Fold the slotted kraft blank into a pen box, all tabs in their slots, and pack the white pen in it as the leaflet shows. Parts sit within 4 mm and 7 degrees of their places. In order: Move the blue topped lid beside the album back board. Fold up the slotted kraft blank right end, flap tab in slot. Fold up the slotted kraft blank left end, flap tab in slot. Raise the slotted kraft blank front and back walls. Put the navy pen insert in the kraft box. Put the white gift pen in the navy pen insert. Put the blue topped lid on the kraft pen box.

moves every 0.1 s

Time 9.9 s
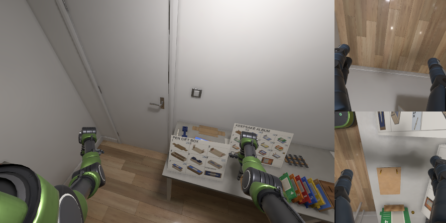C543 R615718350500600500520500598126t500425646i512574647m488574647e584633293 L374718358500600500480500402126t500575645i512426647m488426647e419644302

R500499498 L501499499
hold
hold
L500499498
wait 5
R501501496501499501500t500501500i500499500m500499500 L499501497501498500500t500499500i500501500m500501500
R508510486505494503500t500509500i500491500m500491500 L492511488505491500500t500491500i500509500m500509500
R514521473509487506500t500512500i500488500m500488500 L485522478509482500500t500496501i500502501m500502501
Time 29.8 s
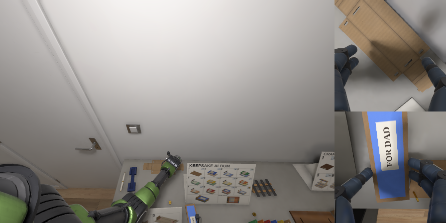C543 R538749270502598518600497508058t500462645i512537646m488537646e557652186 L503748366469593520577512563110t500564645i512437647m488437647e464659278

R498525497501507500500
R499521499
R499516499
R499510500500500500500
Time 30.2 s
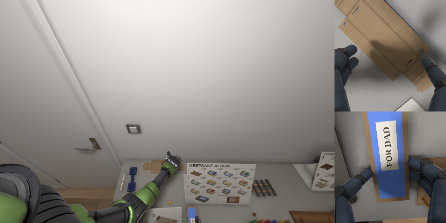C543 R538757269503598518600497501058t500462645i512537646m488537646e558654188 L503748366469593520577512563110t500564645i512437647m488437647e464659278

hold
hold
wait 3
R499499499
R498499499 L498499500
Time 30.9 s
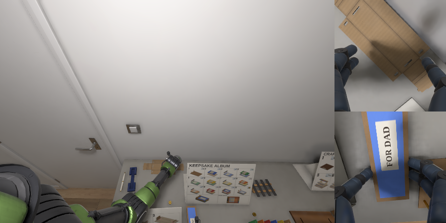C543 R537758270503598518600497501058t500462645i512537646m488537646e558654189 L503748366469593520577512563110t500564645i512437647m488437647e464659278

hold
hold
L499500499
hold
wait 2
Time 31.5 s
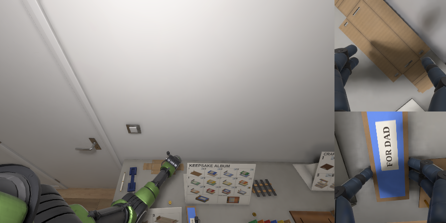C543 R537758269503598518600497501058t500462645i512537646m488537646e558654189 L503748366469593520577512563110t500564645i512437647m488437647e464659278

Rt500504500i500497500m500497500 L502505501
Rt500501500i500499500m500499500 L505511502
Rt500499500i500502500m500502500 L507515504
R500499499t500497500i500503500m500503500 L506515504
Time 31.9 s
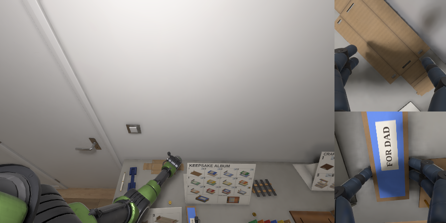C543 R537758269503598518600497501061t500461645i512539646m488539646e559654189 L504752367469593520577513563110t500564645i512437647m488437647e466657281

R500492499t500496500i500504500m500504500 L504513502
R500484498 L502510500
R501475498t500497500 L501508499
R503469501500501500500 L499506499
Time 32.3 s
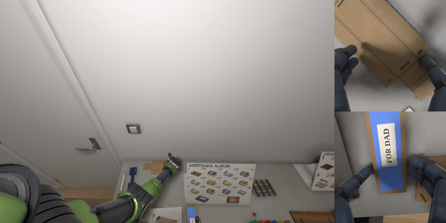C543 R537752269503598518600497501068t500457645i512542646m488542646e558653186 L505756367469593520577513563110t500564645i512437647m488437647e469655285

R505468508499506502500i500501500m500501500 L499504499
R507469517498511504500
R508473528497519507500
R509477537496524510500
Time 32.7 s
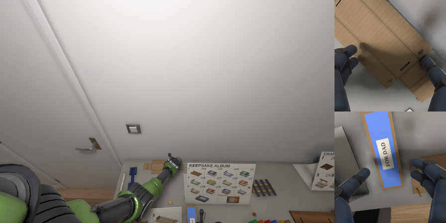C543 R540742276499599515599503486069t500456645i512542646m488542646e553652186 L505757368469593520577512563109t500564645i512437647m488437647e469655286

R510480542495528511500
R511481544495529512500 Lt500501500
R511481543495530512500
R510482540496528511500
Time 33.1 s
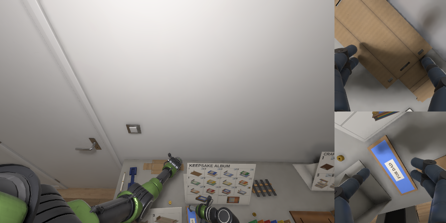C543 R543735291489599510587514452069t500456645i512542646m488542646e549657195 L505757368469593520577512563110t500564645i512437647m488437647e469655285

R506487528497520508500
R503493514
hold
hold
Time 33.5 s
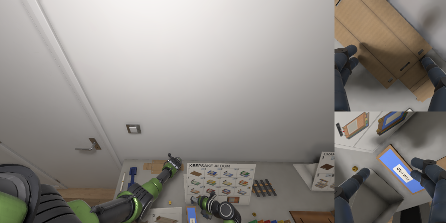C543 R545733296485598510579518441069t500456645i512542646m488542646e548658199 L505757367469593520577512563110t500564645i512437647m488437647e469655285

hold
Rt500498501i500502501m500502501
Rt500491502i500510502m500510502
Rt500480502i500516502m500516502
Rt500474500i500525500m500525500
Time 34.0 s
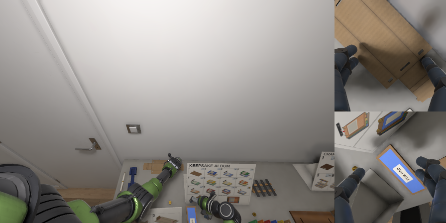C543 R545733296486598510579518441095t500442648i512555649m488555649e548658199 L505757367469593520577512563110t500564645i512437647m488437647e469655285

Rt500481499i500518499m500518499
Rt500488498i500515498m500515498
hold
hold
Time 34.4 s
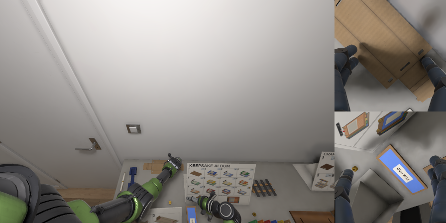C543 R545733296486598510579518441126t500425645i512574647m488574647e548658199 L505757368469593520577512563110t500564645i512437647m488437647e469655285

hold
Rt500509500i500491500m500491500 L497500498
Rt500512500i500488500m500488500 L494500497499499499500
Rt500511500i500489500m500489500 L490501496498498496500
Rt500511499i500490499m500490499 L486502496496498494500
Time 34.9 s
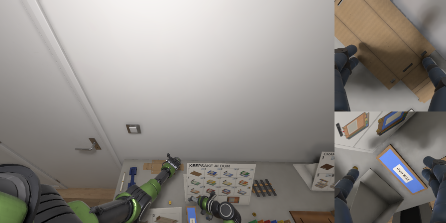C543 R544733296486598510579518441107t500437646i512562647m488562647e548658199 L503757367472594518576511564111t500565645i512437647m488437647e467656284

Rt500511500i500489500m500489500 L483502495495499492500t500499501
Rt500511500i500489500m500489500 L480502495494500492500t500498501
Rt500512500i500488500m500488500 L479501493493502492500
Rt500511496i500489496m500489496 L480501490493504493500t500497501
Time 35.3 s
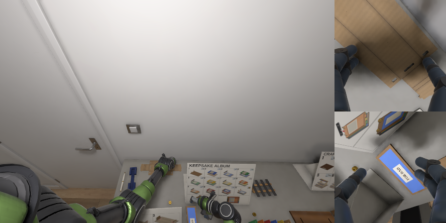C543 R545733296486598510579518441078t500452646i512548647m488548647e548658199 L497758365481598512578507563111t500566646i512437647m488437647e462658281

Rt500511492i500489492m500489492 L483501485492506493500t500497500
Rt500513485i500487485m500487485 L486501482492507494500t500497500
Rt500512487i500488487m500488487 L488500480492511495500t500497500
Rt500511492i500489492m500489492 L490500479492514497500
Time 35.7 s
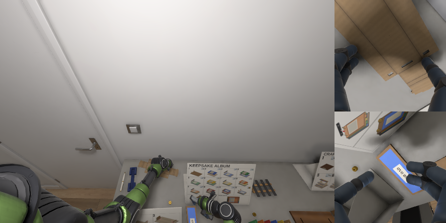C543 R545733296486598510579518441046t500468631i512531632m488531632e548658199 L493758359489599504584507554109t500563645i512437647m488437647e457660276

Rt500511497i500490497m500490497 L491499479492518497500
Rt500503498i500498499m500498499 L492499479493519498500
Rt500503500i500497500m500497500 L493499478493519499500
Rt500502500i500499500m500499500 L493499478494517500500
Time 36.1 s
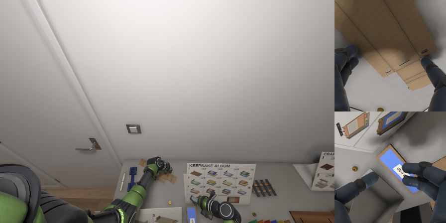C543 R545733296486598510579518441034t500474629i512525630m488525631e548658199 L490758351492600498594508533108t500563646i512437647m488437647e454661274

Rt500504499i500497499m500497499 L494499479496515500500t500501500
Rt500501500i500499500m500499500 L495499481497513500500
Rt500502499i500498500m500498500 L497499486
Rt500500501 L498499493499504500500
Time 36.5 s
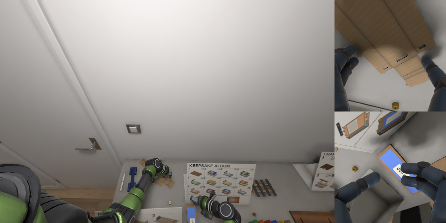C543 R545733296486598510579518441029t500477629i512523630m488523630e548658199 L489758346491600496598509520109t500564645i512437647m488437647e453662271

Rt500502500
Rt500499500i500500501m500500501
Rt500499500i500499500
Rt500499500
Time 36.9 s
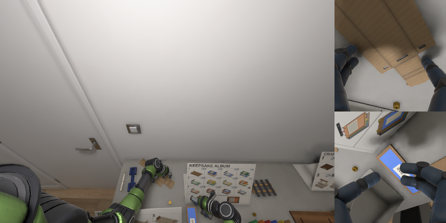C543 R545733296486598510579518441029t500476629i512523631m488523631e548658199 L488758345491600496598509519109t500564645i512437647m488437647e453662270

R491500504501497498500m500499500 L499497499t500492500i500508500m500508500
R474500512502491496500 L498491499499499501500t500488500i500511500m500511500
R457501521502485495500 L491486502498496501500t500488500i500511500m500511500
R445503526502481494500 L481483506496490503500t500498500i500501500m500501500
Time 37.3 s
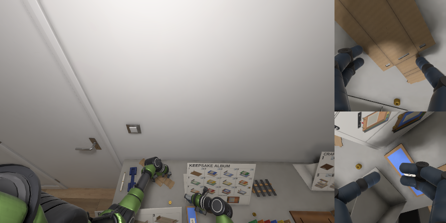C543 R535733302489599510586515451028t500476629i512522630m488522631e554659202 L487754346491599494597510522088t500552646i512448647m488448647e452662270

R440507529501482493500 L469483511497483504500t500494500i500504500m500504500
R438511531499484491500 L460484517499476506500t500499500i500501500m500501500
R442515536496490489500 L454487522503472507500t500495500i500504500m500504500
R449519543494498488500 L453492528509470509500t500499500
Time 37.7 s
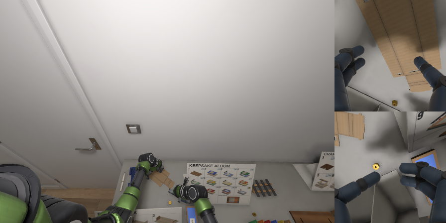C543 R515738313500600507594503466028t500476629i512522630m488522631e558663219 L473749352486599491586516548083t500549646i512450647m488450647e450662269

R460521550494507488500 L455496531513471509500t500497500
R474522556495516489500 L457499533515474509500t500501500
R486522557497520490500 L462500533514477507500
R495522554500522493500 L468501532512481505500
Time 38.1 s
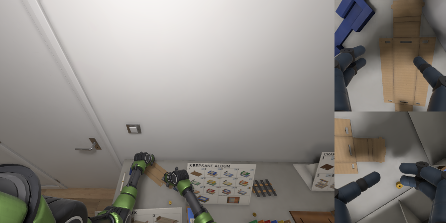C543 R507746331514599499586487450028t500476629i512522630m488522631e549662245 L458749363479598500565514574082t500549646i512451647m488451647e450662269

R498521547502520495500 L477501525509486503500
R499520539503517497500 L487500514
R498515528504512498500
L500498500501499501500
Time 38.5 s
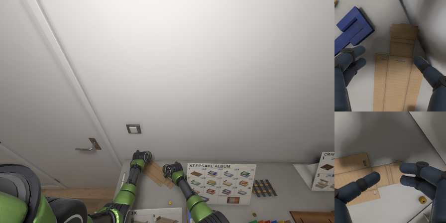C543 R506753344517598498574486434028t500476629i512522630m488522631e541657262 L454750368477597504558510581082t500550646i512451647m488451647e449662271

R500502504
R500499500501501500500
R501499499
hold
hold
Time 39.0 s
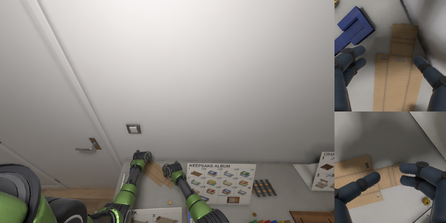C543 R506753345518598499573486433028t500476629i512522630m488522631e541656264 L454750369476597504558511581082t500550646i512451647m488451647e449662272

hold
R501500499
L501499499
hold
R501499499
hold
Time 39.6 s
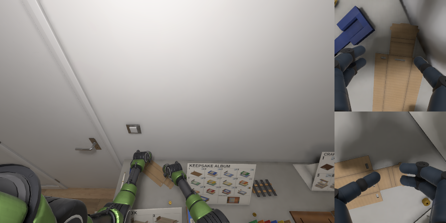C543 R506753345518598499573486433028t500476629i512522630m488522631e541656264 L454750369476597504558511581082t500550646i512451647m488451647e449662272

hold
R501508499 L501507501
R501516500 L501515502
R501520500 L500518503
R501518500 L500517502
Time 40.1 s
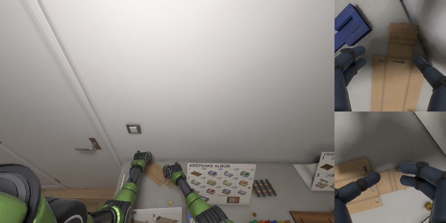C543 R507758346518598499573486433028t500476629i512522630m488522631e539655267 L454754370476597504558511581082t500550646i512451647m488451647e450661275

R501514499 L500513501
R501510499 L500510499
L500505499
hold
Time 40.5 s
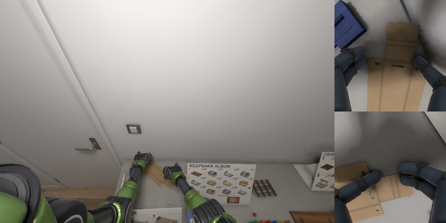C543 R507762346518598499573486433028t500477629i512522630m488522631e537652271 L454757370476597505558510581081t500549645i512451647m488451647e450660277

Rt500500501
R501501499 Lt500501500
hold
hold
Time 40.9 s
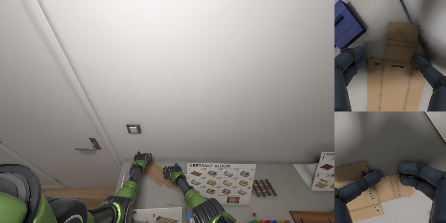C543 R507762346517598499573487433027t500478629i512522630m488522631e537652272 L454757371477597505558509581081t500549645i512451647m488451647e450660278

Lt500502500
R502501495499499500500t500498501 L500501495498500500500
R502501490498498501500t500498502 L499499490494501498500
R502500483497497502500 L498498483490502496500
R502501477496497503500 L497498477488502494500
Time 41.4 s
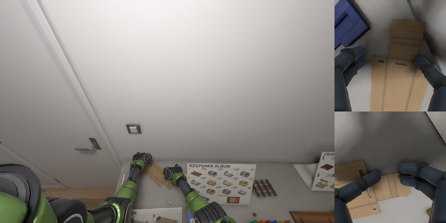C543 R507762343516599498575487435028t500477629i512522630m488522631e539654269 L454757367480598499559513580084t500552645i512451647m488451647e449660277

R503501474496496503500 L497498474488502494500
R502501474496497502500 L497498473489501495500
R502501477497497501500 L498499477492501497500t500499501
R501501483 L499499483495500499500t500498501
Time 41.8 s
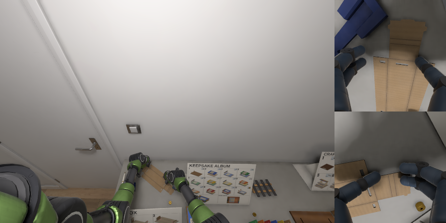C543 R507762336513599495578486438028t500477630i512522630m488522631e542658261 L453756359486598489561518577084t500552646i512451647m488451647e448661274

R501502489 L500500489
R501502494
Lt500498500
hold
Lt500498500
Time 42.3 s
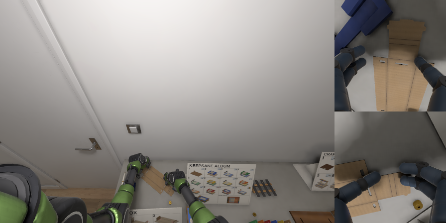C543 R507762334513599495578486439028t500477630i512522630m488522631e543658259 L453756358486598488561518577083t500550646i512451647m488451647e448662272

Lt500498500
R501501497 L500500497t500496500i500504500m500504500
R501497496500500500500 L500496498499501500500t500489492i500511492m500511492
R501494495 L500492498499503500500t500488490i500511491m500511491
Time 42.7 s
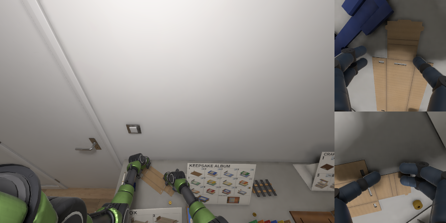C543 R507762334513599494578486439028t500476630i512522630m488522631e543659258 L453756357486598487561519577073t500546644i512456645m488456645e448662272

R500493493501499503500 L501492500500510499500t500487485i500513485m500513485
R498493490502498505500t500500499 L503495499500517498500t500489490i500511490m500511490
R497496485503497508500t500501499 L504500499500523497500t500489494i500511494m500511494
R496497484504496509500 L505502499500526497500t500497499i500501499m500501499
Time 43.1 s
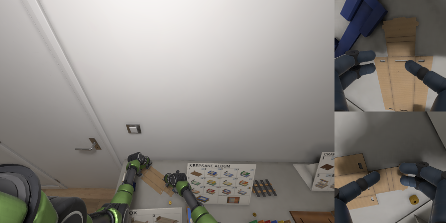C543 R506760331508600496579491440029t500476630i512522630m488522631e546661253 L453755357486598489574518565042t500530630i512471632m488471632e448662272

R498498484506497510500 L505503499500528497500t500496498i500503498m500503498
R500498485507497511500 L505503500500529497500t500496499i500504499m500504499
R503500487508498513500 L505503500500529496500t500497499i500503499m500503499
R505502490508499513500 L504503500500529496500t500496498i500503499m500503499
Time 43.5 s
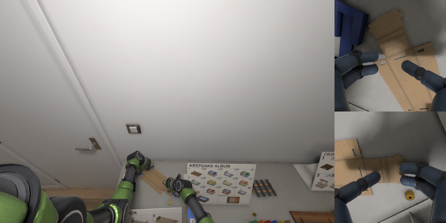C543 R506759326495600504582506443028t500477630i512522630m488522631e551663243 L455756357486599494592515536033t500525629i512475630m488475630e447661276

R506505494506500510500 L504503499500528496500t500498500i500503500m500503500
R504506497504500506500 L504503499500528496500t500499500i500501500m500501500
R502507499 L504503499500529496500t500500502i500502501m500502501
R501507499 L504504500500529497500t500499500i500501500m500501500
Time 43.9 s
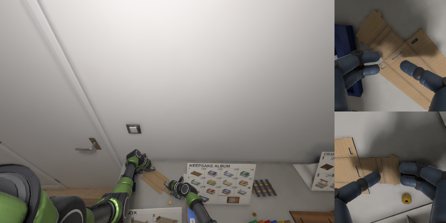C543 R507761325486599510581517444028t500477630i512522630m488522631e552663240 L456757358490599499599510503030t500524629i512477630m488477630e446659282

L504504500500528497500t500501500i500500501m500500501
R500502499 L504504500500525497500t500499500i500501500m500501500
L504506499500518498500t500500501
Ri500501501 L502509499500511498500
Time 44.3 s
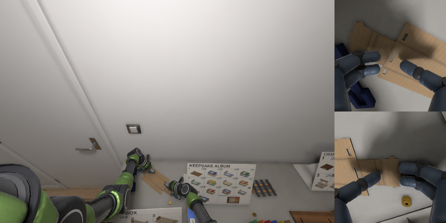C543 R507762325486599510581517444028t500477630i512522630m488522630e552663241 L458759358493600502596507473029t500523629i512478631m488478631e446656288

L501510499500505499500
Rm500501501 L500509499
hold
hold
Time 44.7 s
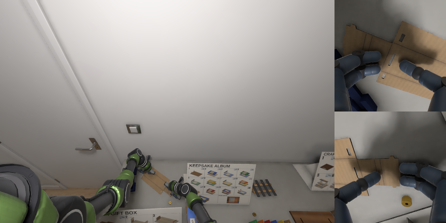C543 R507762325486599510581517444028t500477630i512522630m488522630e552663241 L458762358494600502595506468027t500522629i512478631m488478631e446655293

Rm500502501 Lt500501501
hold
Lt500502501
Ri500502501
L499503499t500502502
R498501499m500502501 Lt500502502
R497501499 L500503499
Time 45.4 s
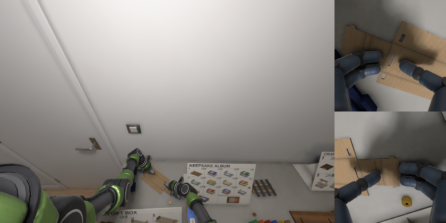C543 R507762326486599510581517444028t500477630i512522630m488522630e552663242 L458762358495600502595506468027t500523628i512478631m488478631e446654293

R496501500
R497499500 Lt500503503
R497495500i500500501 L499503499
R496492501i500499501
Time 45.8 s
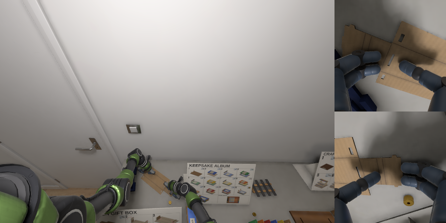C543 R506762326486599510581517444030t500477630i512525631m488524631e551663242 L458762358495600502595506468027t500522628i512478631m488478631e446654294

R495489502m500499500 Lt500504504
R494489503i500497500
R493489504i500496499 Lt500505504
R492490505m500497499
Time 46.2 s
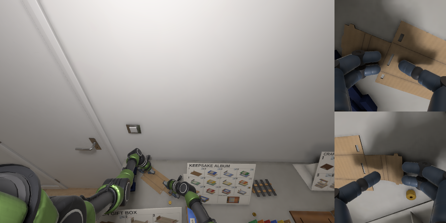C543 R504758326486599510581517444031t500477630i512526633m488524632e552663241 L458762359495600502595506469026t500521629i512478631m488478631e446654294

R492492506i500494498 Lt500507504
R497495502i500492497
R507498496i500490497
R513503491i500490497 Lt500508504
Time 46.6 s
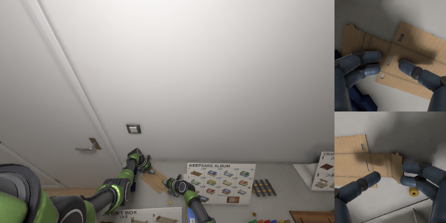C543 R504756327486599510581517444029t500477630i512524631m488522631e552663240 L458762359495600502595506469026t500521629i512478631m488478631e446654294

R515509489 Lt500508504
R512513491i500501500 Lt500508504
R506514495i500503501 Lt500508504
R502511499
